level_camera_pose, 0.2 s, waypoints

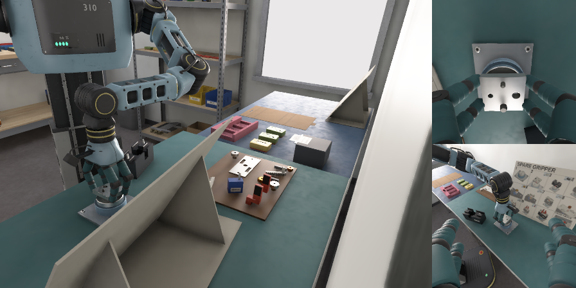R -513 108 508, 85 48 21, 21 6 -98, 112, tips 19 -66 131, 19 66 131, -19 66 131, -19 -66 131. L -244 401 580, 0 100 -1, -85 1 53, 51, tips 19 32 130, 19 -35 131, -19 -34 131, -19 33 131. Base. Camera 460, 2 42 91, 100 -4 0
R372527377585548521521506402112t500500500i500500500m500500500r500500500 L439600395500600499415501553051t500500500i500500500m500500500r500500500 B500500500

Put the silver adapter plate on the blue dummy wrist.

L439600395501600500416500554036t500490498i500517497m500517497r500484497
